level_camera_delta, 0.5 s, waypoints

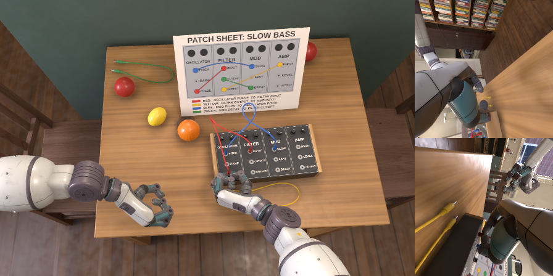R 62 1074 287, -10 40 91, -99 -1 -10, 0, tips 24 44 133, 27 67 137, 9 56 78. L -121 1051 192, 66 65 39, -51 0 86, 12, tips 24 -35 133, 26 -81 135, 9 -55 93. Base. Camera 1154, 0 94 35, 100 0 0

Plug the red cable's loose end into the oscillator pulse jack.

R501498500500500500501t500499500i501502501m500500500 L500500499t500501500i500500500m500500500 B500500500
